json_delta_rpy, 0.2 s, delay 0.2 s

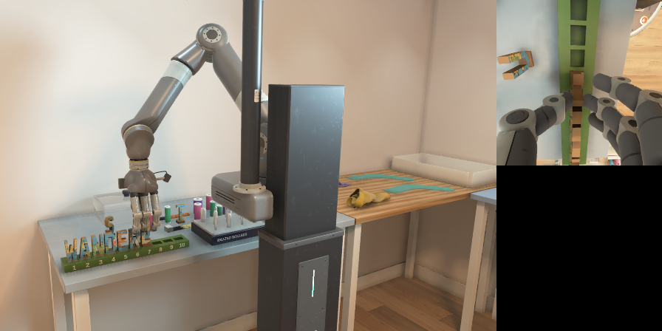R 237 368 98, -6 0 -100, -100 0 6, 9, tips 0 -19 177, 30 26 178, 0 14 179, -30 25 178. Base. Camera -1005 748 555, 83 -52 -21, -52 -85 2

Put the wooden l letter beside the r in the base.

{"arm": {"position": {"x": -0.8, "y": -0.6, "z": -3.3}, "grip": 0.00}}
